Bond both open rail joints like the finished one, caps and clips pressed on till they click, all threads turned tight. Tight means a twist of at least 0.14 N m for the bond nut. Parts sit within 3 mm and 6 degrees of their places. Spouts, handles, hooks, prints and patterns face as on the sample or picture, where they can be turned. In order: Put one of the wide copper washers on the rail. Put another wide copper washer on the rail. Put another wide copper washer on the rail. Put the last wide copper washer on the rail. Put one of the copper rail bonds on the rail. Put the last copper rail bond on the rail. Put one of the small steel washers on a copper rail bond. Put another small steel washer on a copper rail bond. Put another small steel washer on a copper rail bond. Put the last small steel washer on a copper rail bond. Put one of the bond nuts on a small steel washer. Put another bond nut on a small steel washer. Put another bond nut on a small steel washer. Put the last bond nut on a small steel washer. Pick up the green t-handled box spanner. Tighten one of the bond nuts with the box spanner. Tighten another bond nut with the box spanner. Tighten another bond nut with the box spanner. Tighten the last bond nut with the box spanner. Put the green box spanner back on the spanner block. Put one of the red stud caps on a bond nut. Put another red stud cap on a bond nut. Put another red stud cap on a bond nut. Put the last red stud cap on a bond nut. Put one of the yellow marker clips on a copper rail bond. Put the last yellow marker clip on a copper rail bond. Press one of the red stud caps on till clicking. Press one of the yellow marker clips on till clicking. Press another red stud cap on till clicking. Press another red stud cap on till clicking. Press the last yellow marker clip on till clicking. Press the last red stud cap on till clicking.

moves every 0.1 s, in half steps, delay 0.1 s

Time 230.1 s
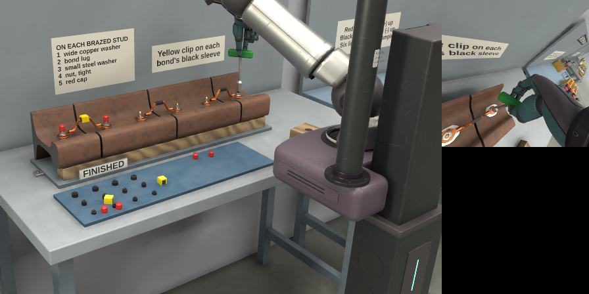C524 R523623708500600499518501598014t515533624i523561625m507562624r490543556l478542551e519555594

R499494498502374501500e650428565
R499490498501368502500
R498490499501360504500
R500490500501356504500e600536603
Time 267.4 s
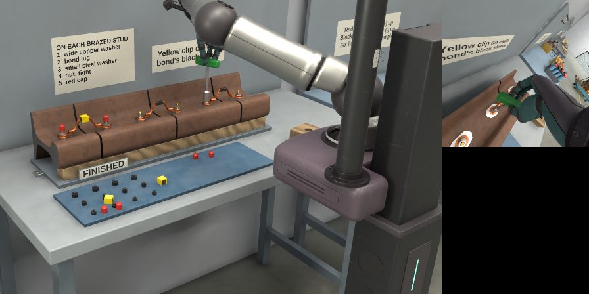C524 R497625688501600500554500584014t515533624i524561625m506562625r490543556l478542551e503572577

R502482501499448502500
R500490500499406502500
R502496499499380502500e579368499
R503498497500372500500
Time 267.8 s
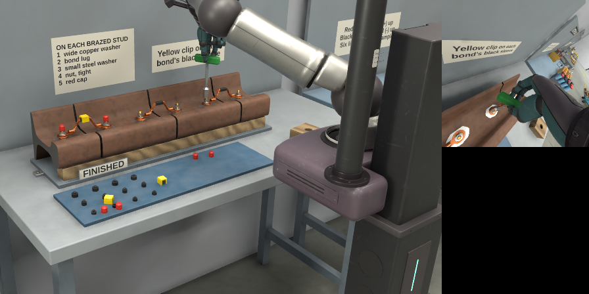C524 R497622689500600499533501594014t515533624i524561625m506562625r490543556l478542551e506564575

R503498497502374501500
R499496496501376502500
R499494496501374502500e637428597
R499490498503370503500
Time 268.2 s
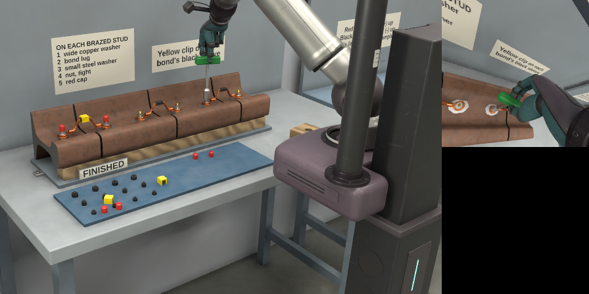C524 R497623688501600498462503593014t515533624i524561625m506562625r490543556l478542551e526542583

R499490498503364505500
R499490498500358506500e570530615
R503496497498372506500
R505508497499414504500
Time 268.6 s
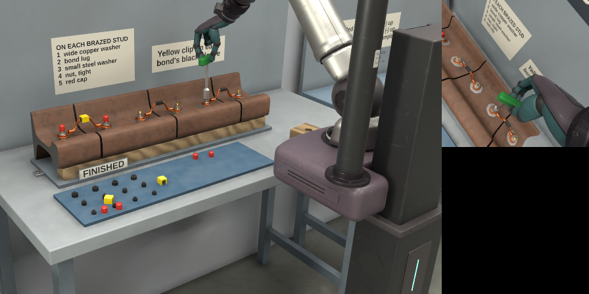C524 R497622688502600500409502541014t515533624i524561625m506562625r490543556l478542551e543539600

R503516497499474504500
R501514498499546502500
R501508498500598500500
R502508499500628500500e447464400
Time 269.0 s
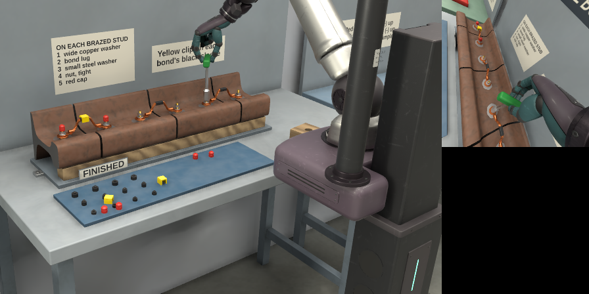C524 R497623688500600500401500515014t515533624i524561625m506562625r490543556l478542551e545542607

R504508501500636500500e421486391
R504508501500634500500e393516391
R504508501500630500500e371552395
R504508501502626499500e355588401
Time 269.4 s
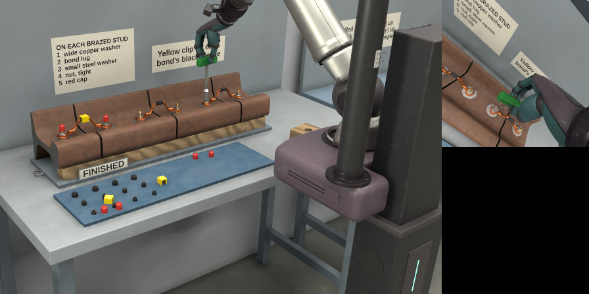C524 R497624688500600499436501577014t515533624i524561625m506562625r490543556l478542551e535538590

R504506501502624499500t505530486i497485495m499485493e353622415
R502506501502626499500
R502506501502634499500
R502500499503620497500t505531486i497484494
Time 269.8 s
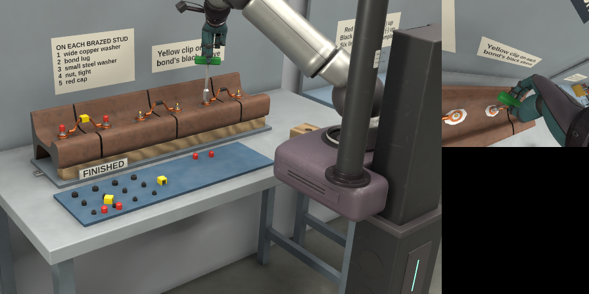C524 R497624689499600499502501600014t515533624i524562625m505562625r490543556l478542551e512554576

R503492497503582497500
R503488497501520498500
R504486499500450500500e521450485
R502490499500398500500e554394486
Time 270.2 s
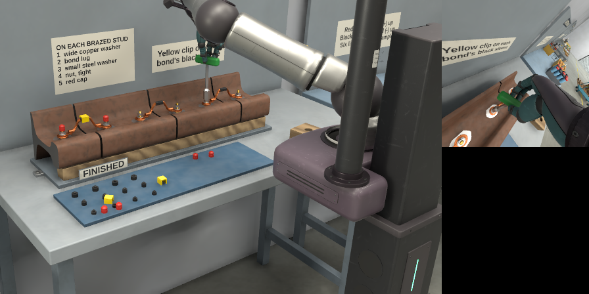C524 R497623689500600500551500586014t515533624i524562625m505562625r490543556l478542551e503570576

R503496497500376500500e589364508
R501498496500372500500
R501498496501374502500
R499494498501376502500e641402589
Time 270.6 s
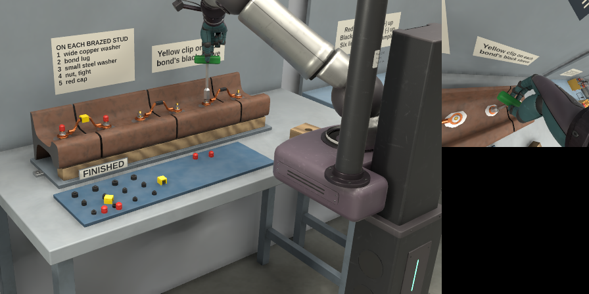C524 R497623688501600498492502600014t515533624i524562625m505562625r490543556l478542551e515551577

R499490498503374503500
R499490498503368503500
R501490498501362504500t503530487e587508614
R502492499501358504500e561540617
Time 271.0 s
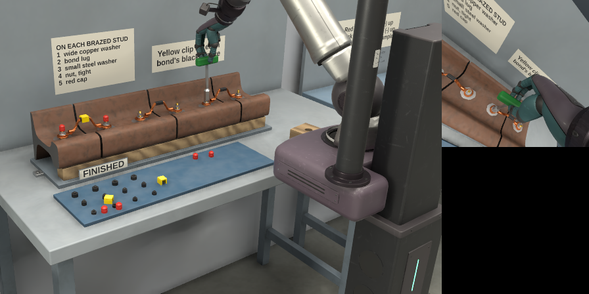C524 R497623688502600499428502569014t515533624i524562625m505562625r490543556l478542551e537537592

R504500499499384504500e535550599
R504510499499428504500
R504514499499496504500
R501510498499564502500
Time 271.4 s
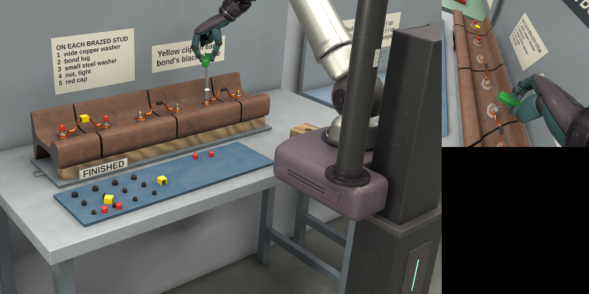C524 R497623688501600500400501509014t515533624i524562625m505562625r490543556l478542551e545543608

R501508498500612500500e464460413
R501508498500634500500e438470393
R504508499500636500500e414494391
R506508502500632500500e389524392
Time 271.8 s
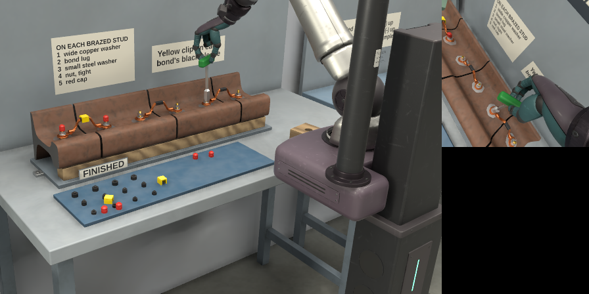C524 R497624688501600499415501553014t515533624i523562625m505562625r490543556l478542551e541538598

R504508501500628500500e367562396
R502508501502624499500t504531486e354600405
R502506501502624499500e356630420
R502506501503628497500
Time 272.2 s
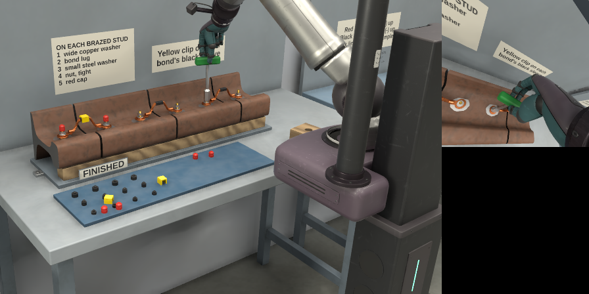C524 R498624688500600498473502596014t515533624i523562625m505562624r490543556l478542551e522545581

R502504501502634499500
R502506499503610497500
R502506499503570497500
hold
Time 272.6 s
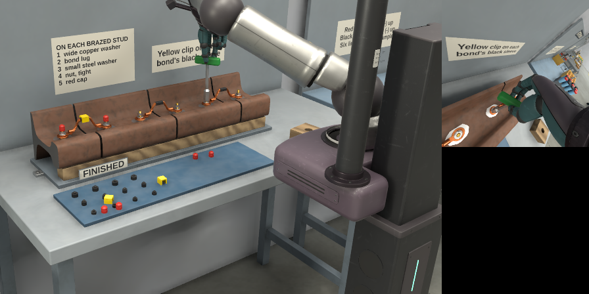C524 R497624689500600499542501591014t515533624i523562625m505562624r490543556l478542551e504568576

hold
hold
hold
R502496499
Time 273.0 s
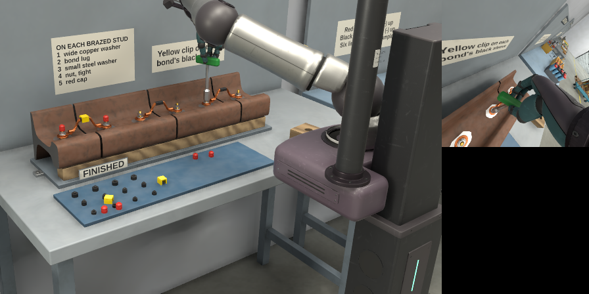C524 R497624689501600500554500584014t515533624i523562625m505562624r490543556l478542551e503571577

R502488499500492500500
R502486501499454502500e516456482
R502488501499410502500e541410478
R505494497499382502500
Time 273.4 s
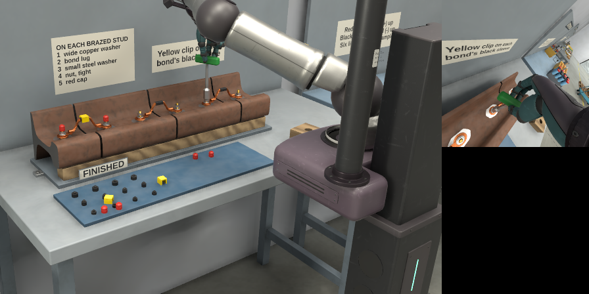C524 R497623689501600499542501591014t515533624i524562625m505562625r490543556l478542551e504569576

R503498497501372502500
R503498497501374502500
R501496498501376502500e643388582
R499492498503376503500
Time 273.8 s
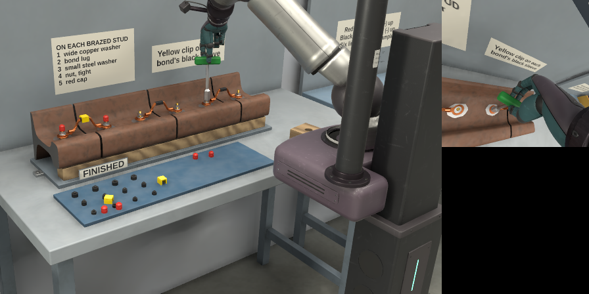C524 R497623688501600498472503596014t515533624i524562625m505562625r490543556l478542551e519547579

R499490498503370503500
R499488498503364505500e598494609
R501488498501358504500e570528615
R502494499501370504500
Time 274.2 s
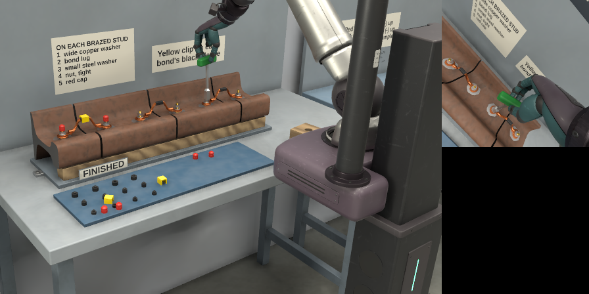C524 R497623688502600499414502552014t515533624i524562625m505562625r490543556l478542551e540538595

R504506499499410504500
R506514500499466504500t503531486
R502512499499538502500
R501508498500594500500
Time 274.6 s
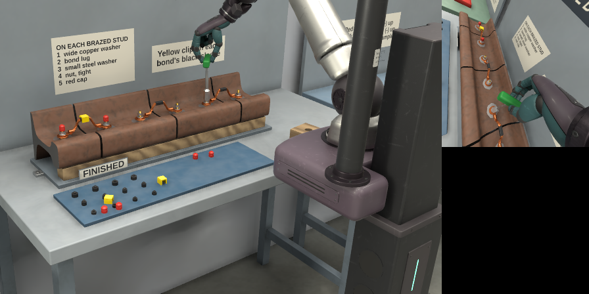C524 R497624688500600500400500509014t514533624i523562625m505562625r490543556l478542551e545544608

R501508498500628500500e449462401
R504508499500638500500e423482391
R504508501500636500500e396512390
R504508501500630500500e374548394
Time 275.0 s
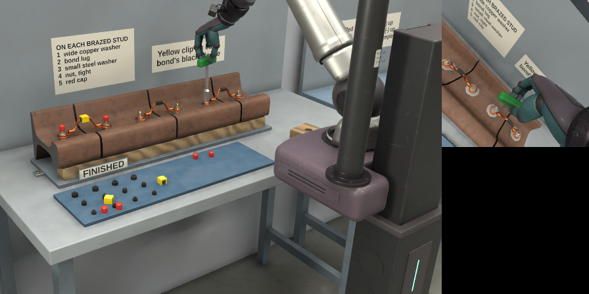C524 R497624688501600499428501570014t514533624i523562625m505562625r490543556l478542551e539538595

R504508501501626498500e358586400
R504506501502624499500e355620411
R502506501502624499500
R500504500502630499500
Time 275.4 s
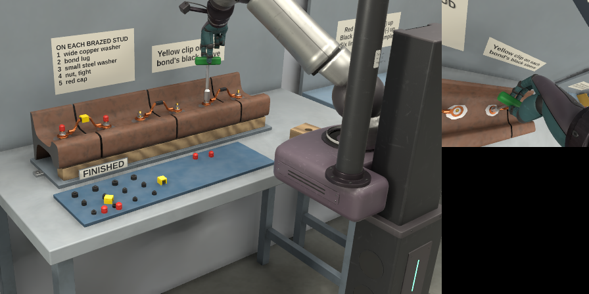C524 R498624689500600498492502600014t514533624i523562625m505562625r490543556l478542551e518548579

R502502499503622497500i497483494
R502494499503588497500
R505488497502534499500
R504486499500462500500e513466485
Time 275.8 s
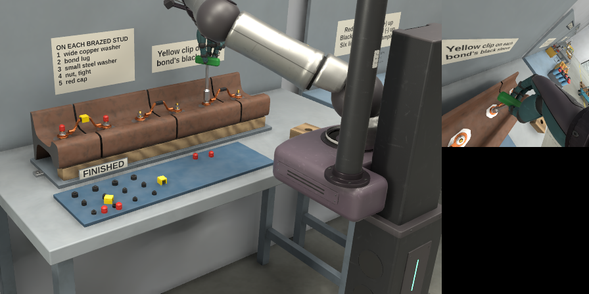C524 R497624689500600499550500587014t514533624i522562625m505562625r490543556l478542551e504569576

R502488499500408500500
R502494499500378500500t503530487
R503498497500372500500
R503498497501374502500
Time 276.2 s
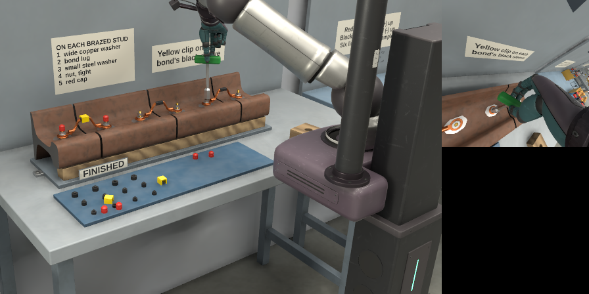C524 R497623688501600498504502600014t514533624i522562625m505562625r490543556l478542551e509558575

R499494496501376502500t503529488i499484494m501486494e642394586
R499492498503374503500
R499490498503370503500
R501490498501364504500t503527489i498486495m499487495e591502611
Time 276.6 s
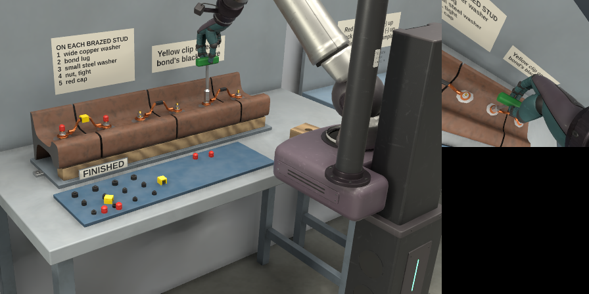C524 R497623688502600499437502578014t514533624i524561625m507562625r490543556l478542551e531539587

R501490498501358504500i498487495m498488495e565534616
R502496499499376504500t503525490
R504508499499418504500i497488496
R506514500499482504500t504524491
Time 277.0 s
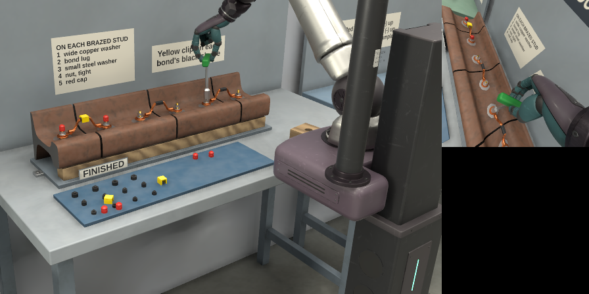C524 R497623688502600500401502514014t513533624i524561625m506563625r490543556l478542551e544541604

R502512499499552502500
R501508498500604500500t504525490i499487495e468462420
R501508498500630500500t504527490m500487494e444466397
R504508501500638500500t505528488i498486494e419488390
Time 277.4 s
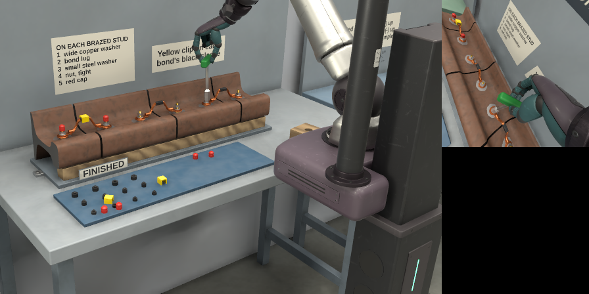C524 R497624688501600500409501540014t513533624i523561625m506563625r490543556l478542551e544540603

R506508502500634500500t505529488i497486495m500486494e393518391
R504508501500628500500e370554395
R504508501502624499500t506532485i498484494m499485493
R502506501502624499500
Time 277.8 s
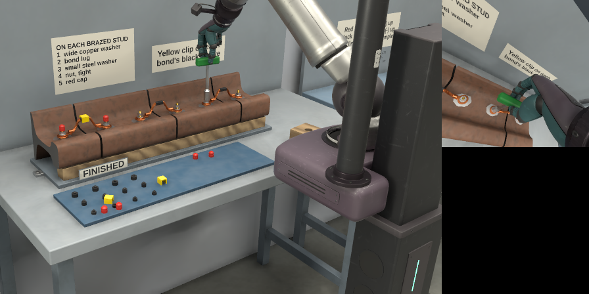C524 R497624688500600498461502592014t513533624i523561625m507562625r490543556l478542551e529541585

R502506501502626499500t506532486
R502504501502632499500
R502504499503618497500e426640504
R502506499503580497500t506530487i497485494m498486493
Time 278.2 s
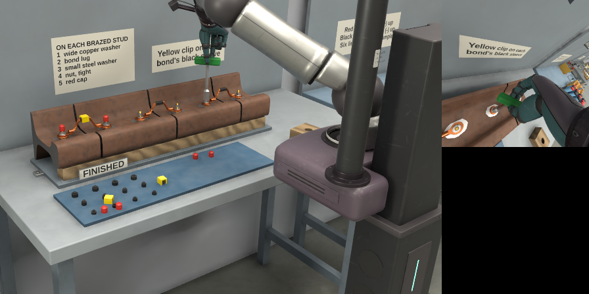C524 R497624689499600499531502595014t514533624i524561625m508562625r490543556l478542551e508561575

hold
Rt506529488i498486495m498487494
hold
Rt506530487m499486494
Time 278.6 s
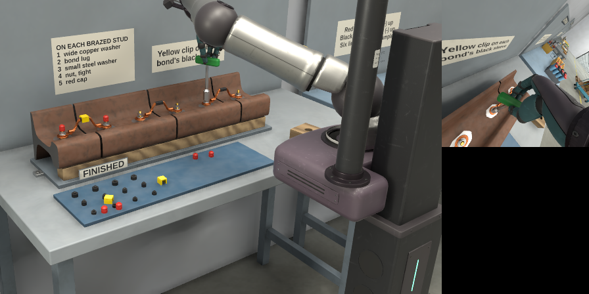C524 R497624688500600500553500585014t514533624i523561625m506562624r490543556l478542551e503572577

R504504501
R504496501
R504488499500496500500t505529488
R502486499500458500500
R501488498499414502500
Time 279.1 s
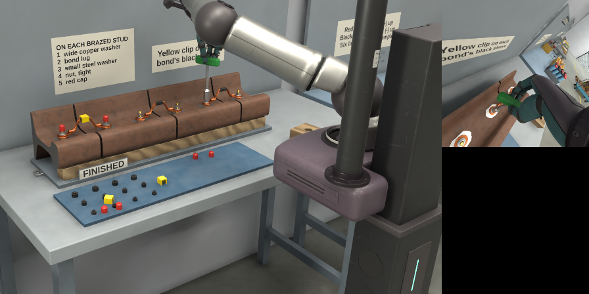C524 R497623689501600499552500585014t515533624i524561625m507562625r490543556l478542551e503572577

R502492499499382502500
R502498499499372502500t505528489m499487494e605356525
R502498499502374501500
R501496498504376501500
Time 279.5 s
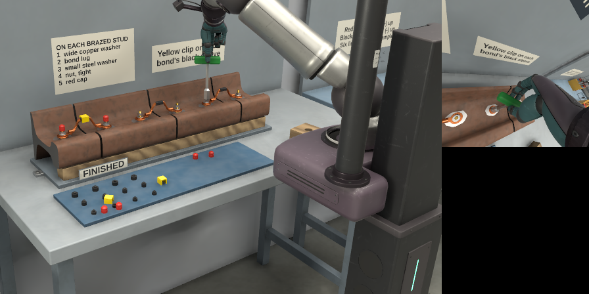C524 R497623688501600498491502600014t515533624i524561625m507562625r490543556l478542551e513553576

R499494496503376503500t504526490i497486495m499488495e638418593
R499490498501372504500i497487495
R499490498501366504500i498487495
R500490500501360504500m499489495e575524617
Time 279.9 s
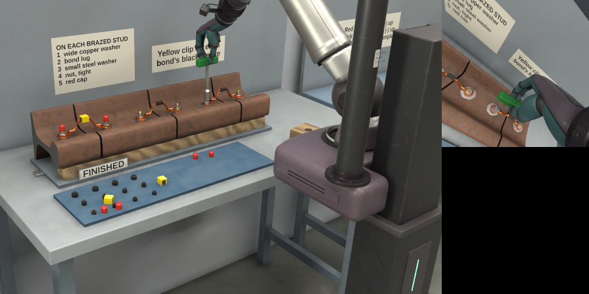C524 R497623688502600499428503569014t515533624i523562625m506562625r490543556l478542551e535538590

R504494499501366504500t504525490e550546610
R504504499499406504500
R504512499499460504500
R502512499499532502500t504527489i498486495m500488495
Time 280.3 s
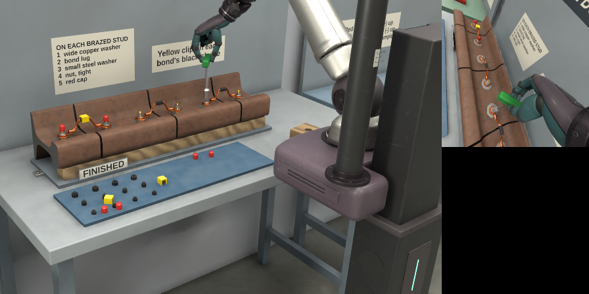C524 R497623688501600500400501509014t515533624i524562625m506562625r490543556l478542551e544543607

R502508499499590502500
R502508499500626500500e452462404
R504508499500638500500e426480392
R504508499500634500500e400510391
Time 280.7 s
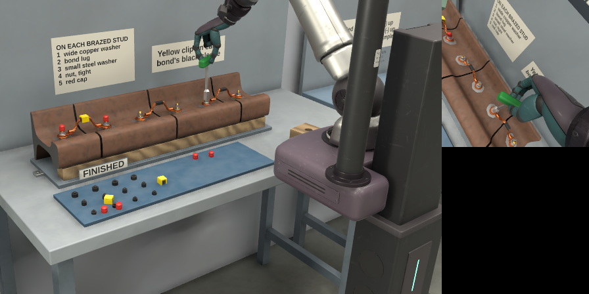C524 R497624688501600500415501553014t515533624i524562625m507562625r490543556l478542551e542539600

R504508501500630500500e376544393
R504508501500626500500e358582400
R502506501502624499500e353618411
R501506498502624499500
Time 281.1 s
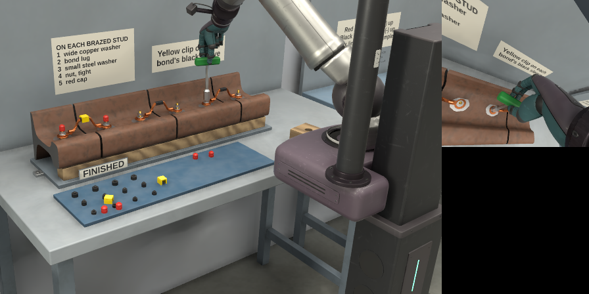C524 R498624689500600498473502596014t515533624i524561625m507562625r490543556l478542551e524543583

R501504498503630497500
R502502499503626497500
R504494499503592497500
R504486499502540499500
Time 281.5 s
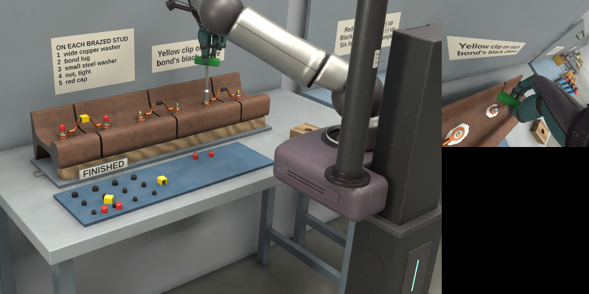C524 R497624689500600499541501591014t515533624i524562625m507562625r490543556l478542551e505565575

R504486499500468500500e512470487
R502488499500412500500e542410483
R503494497499380502500e577370499
R501498496499372502500
